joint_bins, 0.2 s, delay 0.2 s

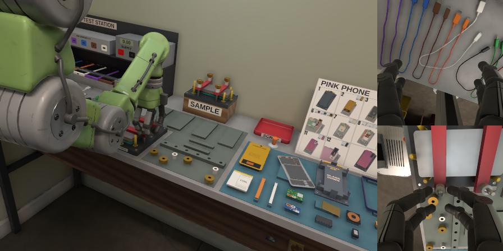R joints -17 -7 51 71 116 153 126, 477 -72 67, 0 0 -100, 99 13 0, 24, tips 18 -20 146, 18 20 146, -18 16 145, -18 -16 145. L joints 34 10 74 24 127 138 -147, 496 480 145, 0 0 -100, 50 -87 0, 126, tips 18 74 147, 18 -74 147, -18 -74 147, -18 74 147. Torso joints 742. Base. Camera -122 -545 498, 77 43 -46, 54 -84 11

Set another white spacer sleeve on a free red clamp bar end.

141 126 130 132 132 132 125 49 128 128 128 128 128 128 128 128 128 128 128 128 128 128 128 128 128 128 128 255 128 128 128 128 128 128 128 128 128 128 128 128 128 128 128 128
